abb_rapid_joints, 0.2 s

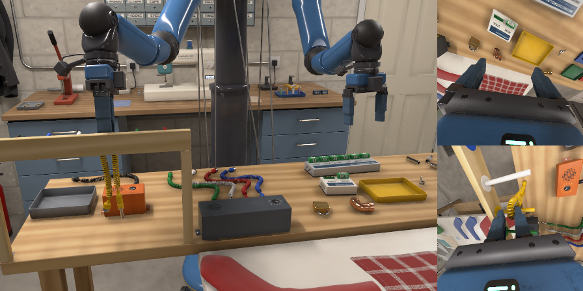R joints 35 46 65 9 -94 -110, 639 -570 272, 33 -4 -94, -92 23 -33, 22. L joints -12 32 84 -2 -108 11, 628 109 226, 14 0 -99, 0 100 0, 94. Torso joints 845. Base. Camera 1419 -595 498, -89 31 -34, 33 94 0
T_ROB_R: MoveAbsJ [35.4,45.9,65.3,8.8,-94.0,-109.5], vmax, fine, tool0;
T_ROB_R: g_MoveTo 21.6;
T_ROB_L: MoveAbsJ [-11.7,32.3,83.6,-1.9,-108.0,11.0], vmax, fine, tool0;
T_ROB_L: g_MoveTo 94.0;
Set_torso [845.0];
Set_base [0.0,0.0,0.0];

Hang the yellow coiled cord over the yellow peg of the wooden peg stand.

T_ROB_R: MoveAbsJ [35.4,45.9,65.2,8.8,-93.9,-109.5], vmax, fine, tool0;
T_ROB_R: g_MoveTo 21.8;
Set_base [0.0,-0.1,0.0];
